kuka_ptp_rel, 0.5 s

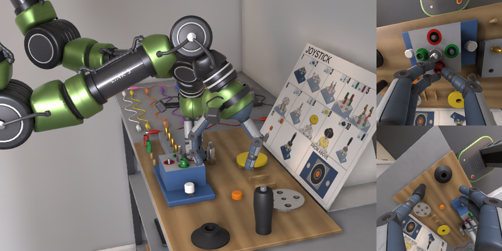R joints 4 4 110 -15 -81 -156, 519 -280 181, -7 4 -100, -86 50 7, 76, tips 0 -47 146, 12 46 147, -12 46 147. L joints -36 23 70 -32 -105 -73, 517 -37 92, -3 -10 -99, 23 97 -10, 3, tips 0 11 145, 12 -15 147, -12 -3 145. Torso joints 776. Base. Camera 272 -1111 601, 20 91 -37, 97 -23 -6

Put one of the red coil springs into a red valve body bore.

R: GRIP(76.9)
L: GRIP(15.4)
L: SET_thumb({thumb_x 0.0, thumb_y 10.7, thumb_z 1.5})
L: SET_index({index_x 0.0, index_y -12.8, index_z 2.2})
L: SET_middle({middle_x 0.0, middle_y -9.3, middle_z 0.6})
